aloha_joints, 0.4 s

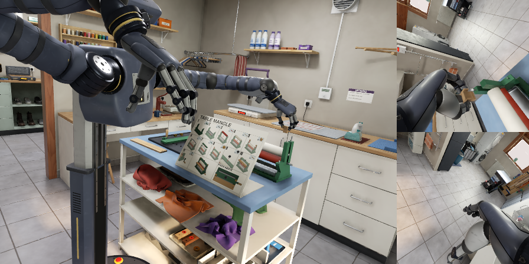R joints 41 119 -26 119 108 -59 17, 393 -445 416, 0 0 -100, 100 0 0, 96, tips 15 -12 123, 21 106 124, 4 106 125, -13 107 122, -28 104 102. L joints 87 56 -84 77 70 -52 -12, 693 402 270, 20 36 -91, -87 49 0, 24, tips 15 -28 124, 23 -67 125, 6 -67 125, -10 -42 56, -22 -41 51. Torso joints 811. Base. Camera 579 -872 499, -24 94 -24, 96 27 10
[1.515, 0.972, -1.473, 1.336, 1.227, -0.913, -0.202, 0.25, 0.015, -0.028, 0.124, 0.023, -0.067, 0.125, 0.006, -0.067, 0.125, -0.010, -0.042, 0.056, -0.022, -0.041, 0.051, 0.711, 2.075, -0.453, 2.085, 1.881, -1.025, 0.292, 1.00, 0.015, -0.012, 0.123, 0.021, 0.106, 0.124, 0.004, 0.106, 0.125, -0.013, 0.107, 0.122, -0.028, 0.104, 0.102, 0.811, 0.000, 0.000, 0.000]

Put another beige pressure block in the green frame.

[1.461, 0.896, -1.468, 1.245, 1.242, -0.841, -0.276, 0.10, 0.017, -0.056, 0.113, 0.022, -0.052, 0.120, 0.005, -0.053, 0.120, -0.010, -0.042, 0.056, -0.021, -0.041, 0.051, 0.712, 2.076, -0.454, 2.085, 1.882, -1.025, 0.291, 1.00, 0.015, -0.012, 0.123, 0.021, 0.106, 0.124, 0.004, 0.106, 0.125, -0.013, 0.107, 0.122, -0.028, 0.104, 0.102, 0.811, 0.000, 0.000, 0.000]
